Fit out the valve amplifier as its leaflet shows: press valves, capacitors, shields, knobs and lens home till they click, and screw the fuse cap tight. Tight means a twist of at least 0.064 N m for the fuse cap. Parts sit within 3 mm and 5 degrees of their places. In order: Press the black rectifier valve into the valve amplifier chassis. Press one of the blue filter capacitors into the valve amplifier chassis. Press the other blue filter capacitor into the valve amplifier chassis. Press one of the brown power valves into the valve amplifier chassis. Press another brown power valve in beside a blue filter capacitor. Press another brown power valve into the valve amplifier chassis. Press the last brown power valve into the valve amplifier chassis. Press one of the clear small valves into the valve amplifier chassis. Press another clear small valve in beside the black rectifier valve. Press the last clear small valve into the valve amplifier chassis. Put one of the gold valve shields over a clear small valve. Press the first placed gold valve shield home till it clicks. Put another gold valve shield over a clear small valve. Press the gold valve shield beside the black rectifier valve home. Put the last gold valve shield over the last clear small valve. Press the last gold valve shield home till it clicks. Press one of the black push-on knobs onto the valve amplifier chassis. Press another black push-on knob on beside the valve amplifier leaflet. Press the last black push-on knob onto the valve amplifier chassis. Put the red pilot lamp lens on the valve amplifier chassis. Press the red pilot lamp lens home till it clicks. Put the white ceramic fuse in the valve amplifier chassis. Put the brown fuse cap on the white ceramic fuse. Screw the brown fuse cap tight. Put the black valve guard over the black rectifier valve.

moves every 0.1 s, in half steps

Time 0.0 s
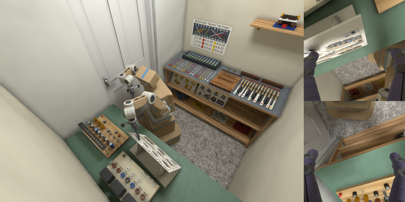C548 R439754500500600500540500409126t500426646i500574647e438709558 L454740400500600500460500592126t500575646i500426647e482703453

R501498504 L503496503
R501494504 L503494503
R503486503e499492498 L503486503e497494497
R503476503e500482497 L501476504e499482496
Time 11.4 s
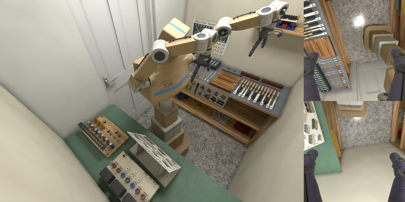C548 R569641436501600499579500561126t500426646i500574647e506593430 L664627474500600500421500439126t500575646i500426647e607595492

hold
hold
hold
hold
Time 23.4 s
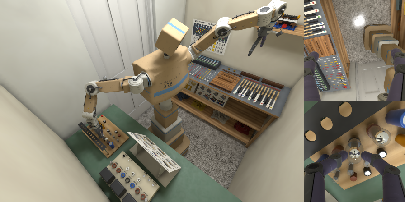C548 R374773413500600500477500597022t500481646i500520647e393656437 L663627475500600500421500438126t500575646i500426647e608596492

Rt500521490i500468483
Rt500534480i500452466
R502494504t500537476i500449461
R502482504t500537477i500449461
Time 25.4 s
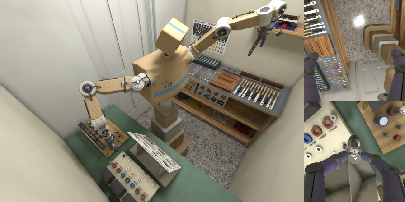C548 R414745373500600500478500597019t500482645i500518646e398638413 L663627475500600500421500438126t500575646i500426647e608595492

R560512410500502500500
R558512406
R555512404
R549512400
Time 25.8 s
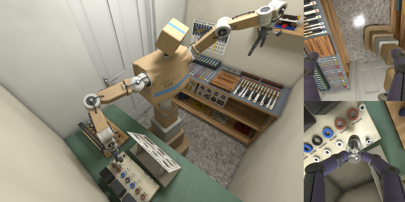C548 R426749353500600501478499598019t500482645i500518646e405648396 L663627475500600500421500438126t500575646i500426647e608595492

R546510399t500522490i500467483
R541510404t500526487i500462478
R535508409t500529484i500458473
R527506424t500532481i500454468
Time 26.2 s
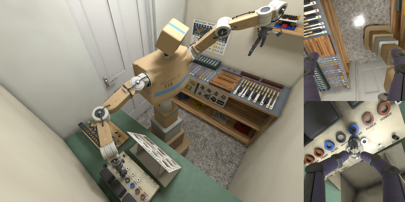C548 R434751333501600501479499598018t500483645i500518646e418660381 L663627474500600500421500438126t500575646i500426647e608595492

R521504438t500535478i500450463
R513500458t500536477i500449460
R505498478
R500498491t500533480i500450464
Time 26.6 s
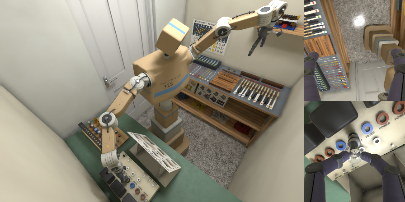C548 R437752325500600501478499598018t500483645i500518646e429664374 L663627475500600500421500438126t500575646i500426647e607595492

Rt500528485i500456472
R499496503t500523489i500463479
Rt500517493i500470486
R502498504t500516494i500472487
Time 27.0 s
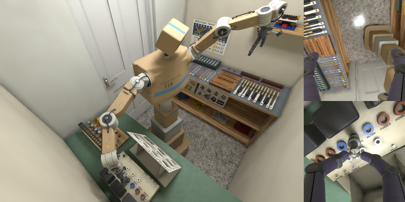C548 R437752324500600500478500598019t500482645i500518646e429665373 L663627475500600500421500438126t500575646i500426647e607595492

R504506503502502499500t500517493
R504516503504502498500
R504520503
R502520504
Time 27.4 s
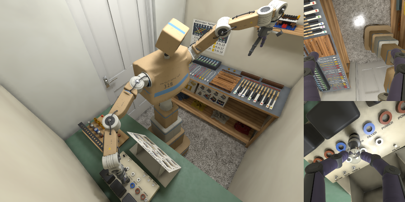C548 R438756324501600502479498598019t500482645i500518646e433667372 L663627475500600500421500438126t500575646i500426647e608595492

R500518504
R500516504500498500500
R501516506
R501516506500500500500
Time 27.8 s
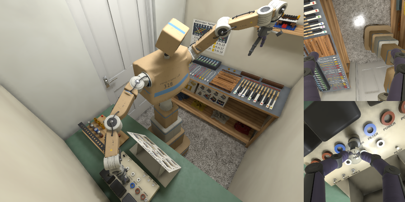C548 R438760324501600502479498598019t500482645i500518646e435669371 L663627475500600500421500438126t500575646i500426647e607595492

R500518504t500520491i500469485
R499522503t500523489i500464481
R499522503t500527486i500460476
Rt500530484i500455472
